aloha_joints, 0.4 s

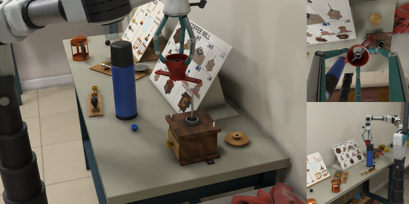R joints 116 58 -110 89 -77 92 -15, 530 -314 266, 0 0 -100, -71 -70 0, 70, tips 0 -40 199, 36 21 199, -37 22 199. Torso joints 469. Base. Camera -61 -1370 733, 38 80 -46, 89 -45 -4
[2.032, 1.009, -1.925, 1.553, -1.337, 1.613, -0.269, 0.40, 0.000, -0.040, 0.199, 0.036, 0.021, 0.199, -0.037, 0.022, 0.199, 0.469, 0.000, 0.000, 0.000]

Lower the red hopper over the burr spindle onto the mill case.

[2.106, 1.184, -1.940, 1.482, -1.397, 1.716, -0.577, 0.32, 0.000, -0.012, 0.193, 0.001, 0.000, 0.189, -0.001, -0.001, 0.188, 0.469, 0.000, 0.000, 0.000]
